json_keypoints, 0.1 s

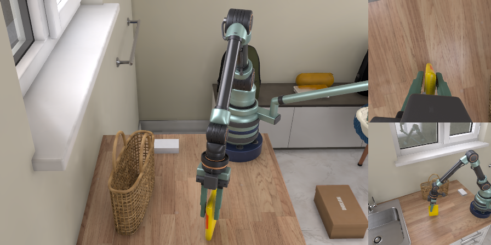R 401 160 86, 16 6 -98, 38 -93 0, 25. Camera 1074 596 881, -66 -52 -54, -62 79 0
{"arm": {"points": [382.1, 152.6, 204.5, 392.9, 181.2, 86.2, 410.0, 139.5, 86.3]}}

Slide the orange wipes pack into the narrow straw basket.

{"arm": {"points": [394.7, 157.9, 206.4, 390.7, 180.1, 86.4, 407.7, 138.4, 86.5]}}
